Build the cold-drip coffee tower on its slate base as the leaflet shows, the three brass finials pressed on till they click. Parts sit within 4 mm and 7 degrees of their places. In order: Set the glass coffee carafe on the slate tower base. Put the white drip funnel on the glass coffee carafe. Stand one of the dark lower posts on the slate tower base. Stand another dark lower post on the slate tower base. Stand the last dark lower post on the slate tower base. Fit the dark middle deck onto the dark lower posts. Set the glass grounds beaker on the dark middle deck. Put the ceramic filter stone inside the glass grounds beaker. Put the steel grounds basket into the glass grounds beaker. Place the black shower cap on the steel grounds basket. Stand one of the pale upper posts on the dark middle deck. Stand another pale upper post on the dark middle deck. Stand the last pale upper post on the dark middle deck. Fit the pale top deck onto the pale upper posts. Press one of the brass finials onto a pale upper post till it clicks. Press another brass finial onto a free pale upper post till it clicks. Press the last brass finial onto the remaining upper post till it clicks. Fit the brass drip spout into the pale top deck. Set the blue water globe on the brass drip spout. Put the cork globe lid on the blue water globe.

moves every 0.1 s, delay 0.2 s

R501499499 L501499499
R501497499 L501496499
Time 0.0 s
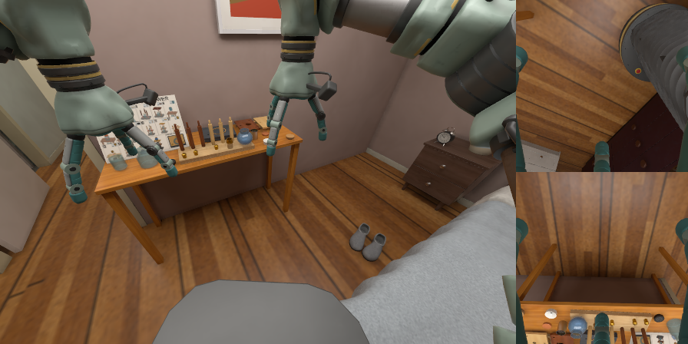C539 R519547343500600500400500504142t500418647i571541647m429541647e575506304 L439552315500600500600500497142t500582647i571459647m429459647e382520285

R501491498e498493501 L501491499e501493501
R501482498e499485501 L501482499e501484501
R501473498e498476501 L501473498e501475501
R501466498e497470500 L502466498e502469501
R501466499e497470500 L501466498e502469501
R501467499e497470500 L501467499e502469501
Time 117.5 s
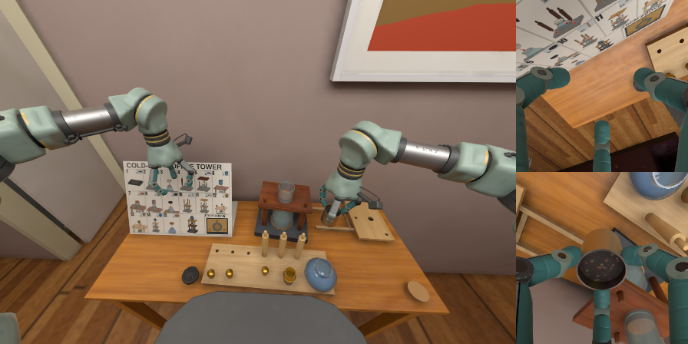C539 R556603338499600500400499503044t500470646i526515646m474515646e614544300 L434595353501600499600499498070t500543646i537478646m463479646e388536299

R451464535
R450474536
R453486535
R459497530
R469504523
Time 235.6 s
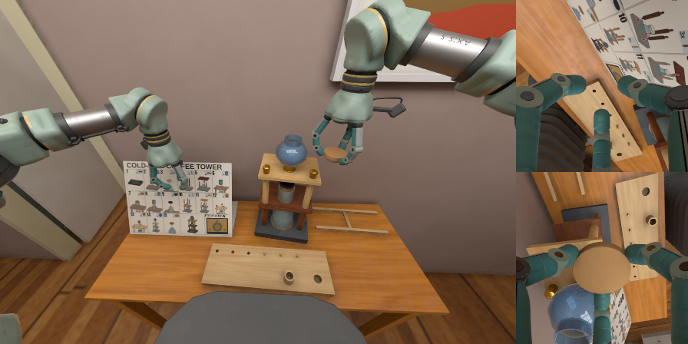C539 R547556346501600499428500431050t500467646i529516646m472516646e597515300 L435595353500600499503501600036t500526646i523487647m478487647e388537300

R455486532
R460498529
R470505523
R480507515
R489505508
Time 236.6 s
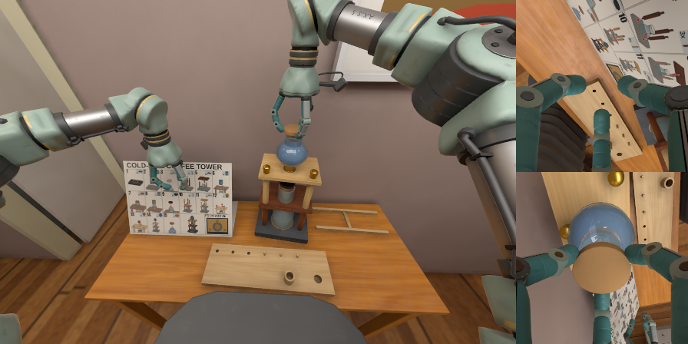C539 R526551361501600500428500431050t500467646i529516646m472516646e569511308 L435595353501600499503501600036t500526646i523487647m478487647e388537300

R501500498
R503501497
R505503497
R505504497
R503506498500500501500
R502506498
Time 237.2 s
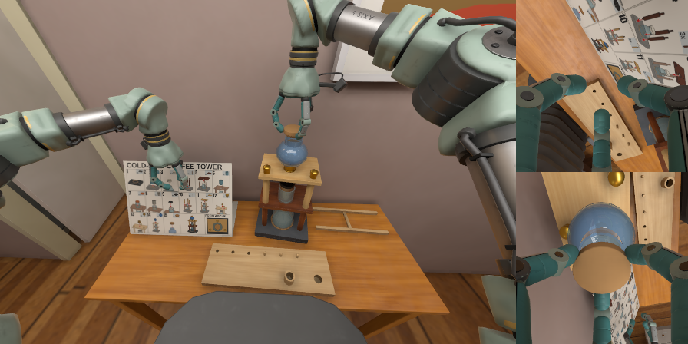C539 R526552361501600500428500431050t500467646i529516646m472516646e570512308 L435595353501600499502501600036t500526646i523487647m478487647e388537299

R501507498
R501507498
R501507498
R501507498
R501506498
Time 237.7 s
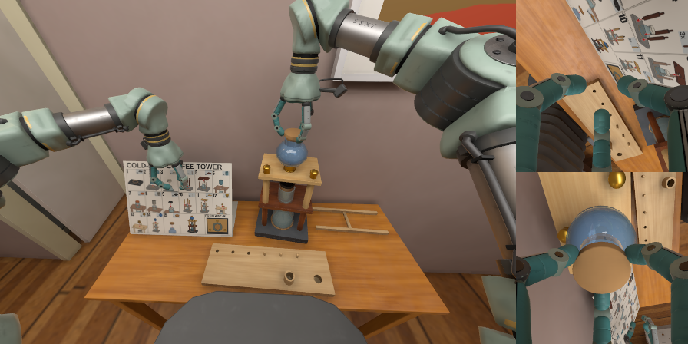C539 R527555361500600499428500431050t500467646i529516646m472516646e572514309 L435595353501600499503501600036t500526646i523487647m478487647e388537299

R501505498
R501499498
hold
hold
hold
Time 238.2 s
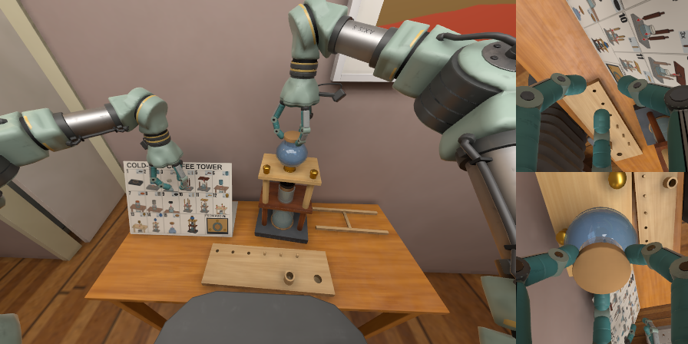C539 R527556361500600500428500431050t500467646i528516646m471516646e572515309 L435595353501600499502501600036t500526646i523487647m478487647e388537300

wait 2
Rt500508498i489494497m511494497
Rt500504499i495497499m505497499
R502498499t500499500i501500500m499500500
Rt500498500i501501500m499501500
R502497499t500497500i502501500m498501500
R501492498t500496500i503502500m497502500
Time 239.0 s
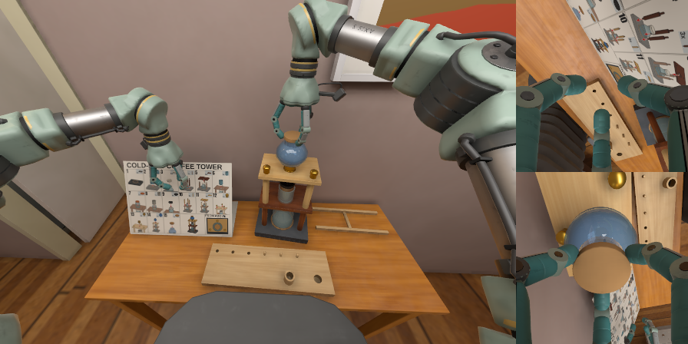C539 R527556361500600499428499431053t500465646i530517646m470517646e572514309 L435595353501600499503501600036t500526646i523487647m478487647e388537300

R502484498t500495500i505503500m495503500
R508476497
R517471496i503502500
R533474494
R549479493t500499500m499501500
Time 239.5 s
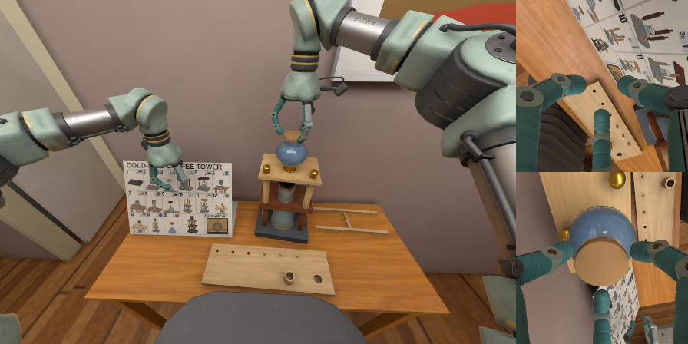C539 R527552361500600499428499431063t500460646i534520646m466520646e571512308 L435595353501600499503501600036t500526646i523487647m478487647e388537299

R561489491t500499501
R566498491
R565505490
R561510491
R553510492
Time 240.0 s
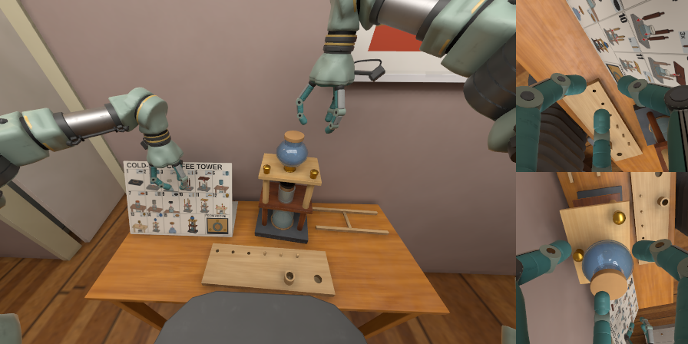C539 R548545358499600500428499431066t500458647i535521646m464521646e587508301 L435595353501600499503501600036t500526646i523487647m478487647e388537300

R544509493
R532507494
R522505495
R512502497
R506500498
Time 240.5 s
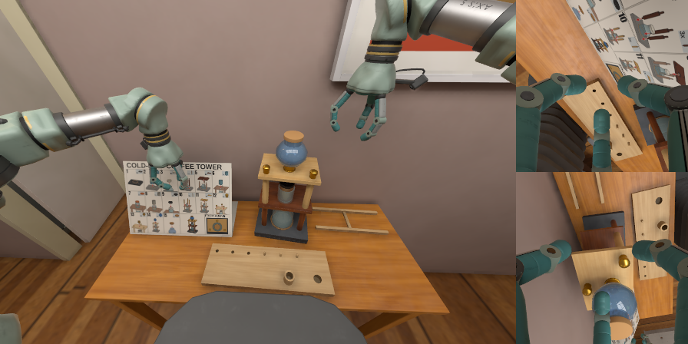C539 R567549356499600500428499431066t500458647i535521646m464521646e600510296 L435595353501600499502501600036t500526646i523487647m478487647e388537300

hold
hold
hold
hold
hold
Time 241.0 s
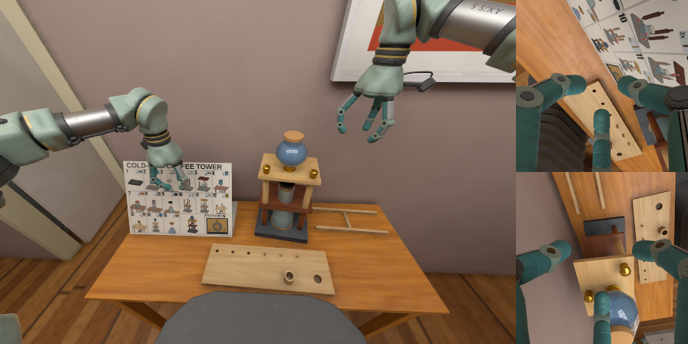C539 R569550356500600499428499431066t500458647i535521646m464521646e601511295 L435595353501600499502501600036t500526646i523487647m478487647e388537300

hold
hold
hold
hold
hold
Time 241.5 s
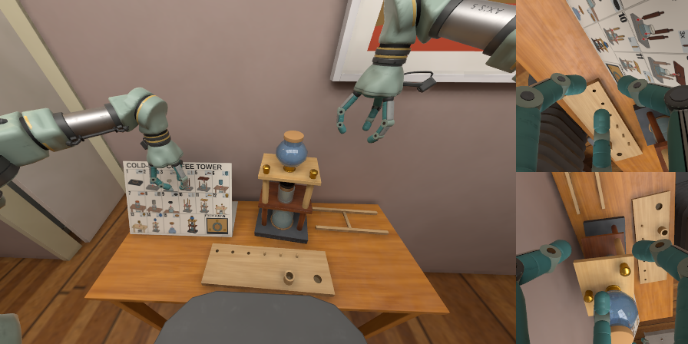C539 R569550356500600499428499431066t500458647i535521646m464521646e600511295 L435595353500600499503501600036t500526646i523487647m478487647e388537300

done
